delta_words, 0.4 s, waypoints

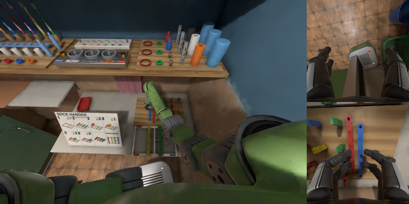R -20 762 484, 1 100 -1, -100 1 2, 28, tips 19 -22 146, 18 22 147, -18 22 147, -18 -22 146. L -440 785 -111, 0 100 0, 23 0 97, 126, tips 18 74 147, 18 -74 147, -18 -74 147, -18 74 147. Base. Head -12 54. Camera 1656, 0 81 58, 100 0 0

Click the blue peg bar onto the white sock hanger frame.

R left 10 down 2 away 31 tipaway 1 open 1t500501500i500500500m500500500 L right 0 B500500500
